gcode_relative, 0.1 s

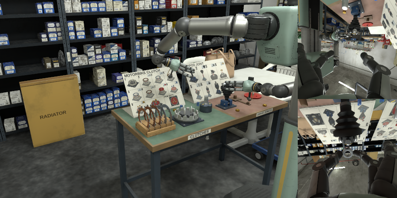R 370 -17 188, 100 0 -9, 0 100 0, 26, tips 0 -21 145, 23 91 137, 0 22 146, -23 91 138. L 527 240 282, -48 -81 -34, 87 -50 -1, 69, tips 0 45 145, 23 -102 129, 0 -42 147, -23 -101 131. Base. Camera -724 1240 678, 82 -45 -35, -49 -87 -3

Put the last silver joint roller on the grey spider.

T1 G91 G1 X2.5 Y0.7 Z-6.6 A0.0 B0.0 C0.0 S11.1
T2 G91 G1 X0.0 Y0.0 Z0.0 A0.0 B0.0 C0.0 S69.5
